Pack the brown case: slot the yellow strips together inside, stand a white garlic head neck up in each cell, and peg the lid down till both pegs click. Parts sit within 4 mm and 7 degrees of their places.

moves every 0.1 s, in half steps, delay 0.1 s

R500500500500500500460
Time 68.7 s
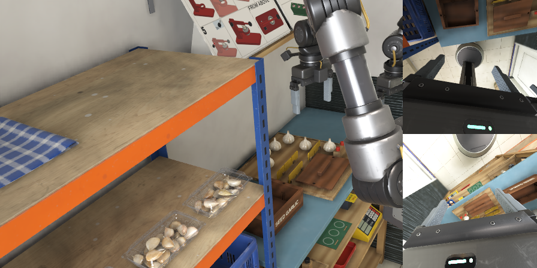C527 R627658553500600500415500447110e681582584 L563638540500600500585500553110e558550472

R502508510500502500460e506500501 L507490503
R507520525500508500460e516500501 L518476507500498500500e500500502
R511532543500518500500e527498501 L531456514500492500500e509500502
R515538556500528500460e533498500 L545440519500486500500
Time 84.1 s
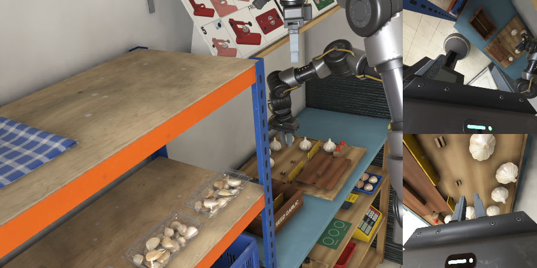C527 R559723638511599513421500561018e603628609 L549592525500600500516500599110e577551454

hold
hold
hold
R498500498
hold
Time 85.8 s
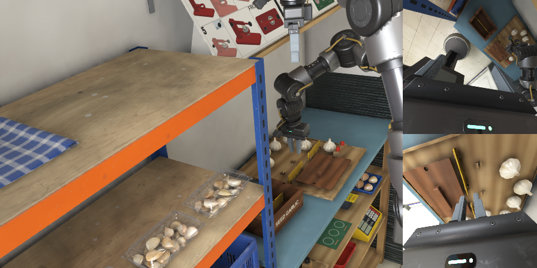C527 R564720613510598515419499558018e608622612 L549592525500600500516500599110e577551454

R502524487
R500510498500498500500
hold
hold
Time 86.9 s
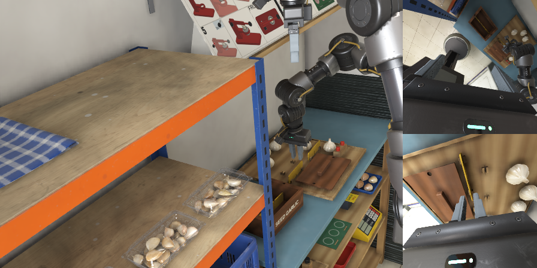C527 R564723611510598515418500557018e608624612 L549592526500600500516500599110e577551454

hold
R500516500
R500532498
R500550498
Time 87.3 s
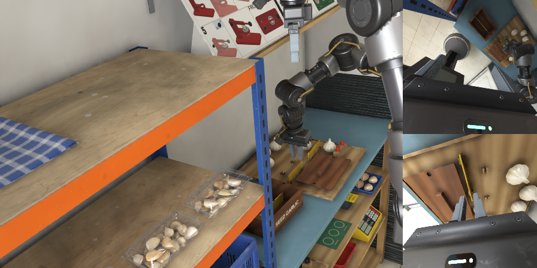C527 R564727611510598515418500557018e607625612 L549592525500600500516500599110e577551454

R500554500
R500548500
R502534500
R500518498498500500500
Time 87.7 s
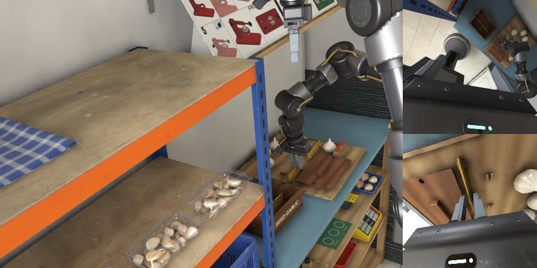C527 R564735611510598514418500557018e605631611 L549593526500600500516500599110e577551454

hold
R500500500500500500500
R500498500500500500482
hold
hold
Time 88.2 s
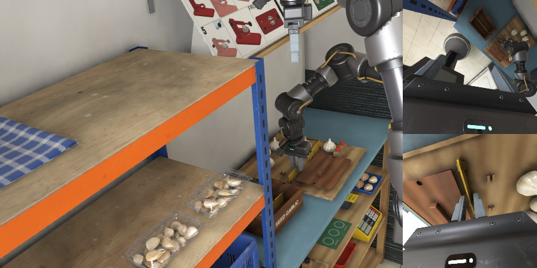C527 R564736611510599514418500557018e605632611 L549592525500600500516500599110e577551454

hold
R502496500
R502480500
R500460498
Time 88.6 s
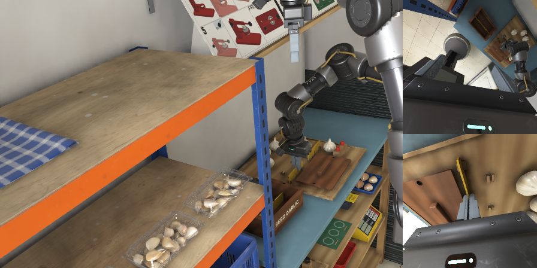C527 R564735611510599514418500557002e606631611 L549592526500600500516500599110e577551454

R497432496
R496414491500502500500
R487418478500514500500
R480436461500526498500e478462480
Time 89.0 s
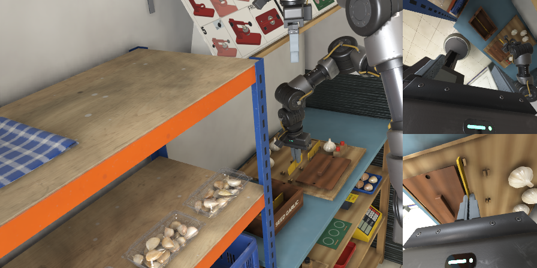C527 R563722610510599514419500558002e608623611 L549592526500600500516500599110e577551454

R474460452500536498500e461466469
R471472449502538498500e456470466
R471486447500540500500e459486470
R470490445500540500500e460500471
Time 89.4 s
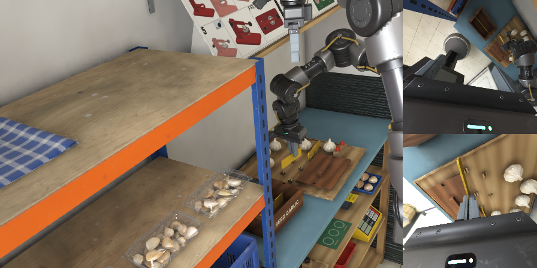C527 R558714601513598511434500575002e600617606 L549592525500600500516500599110e577551454

R470498445500542500500e462506473
R470498445500540500500e461500469
R471500447500540500500e463492467
R470500445500540500500e465496468
